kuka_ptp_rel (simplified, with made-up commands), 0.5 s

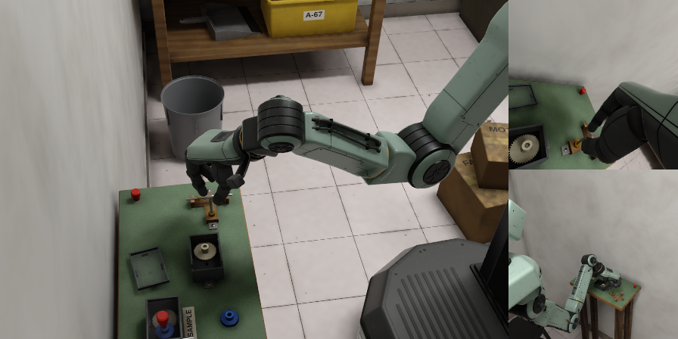R joints -11 28 99 -35 -101 45, 695 10 74, 5 -5 -100, 66 -75 7, 4, tips 20 39 149, 21 73 150, 8 52 90, -13 48 80. Torso joints 549. Base. Camera 784 837 932, -15 -70 -69, -98 21 0

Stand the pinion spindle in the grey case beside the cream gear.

PTP_REL {A1 0.02, A2 -1.11, A3 -1.49, A4 0.25, A5 2.14, A6 1.50}
GRIP(4.3)
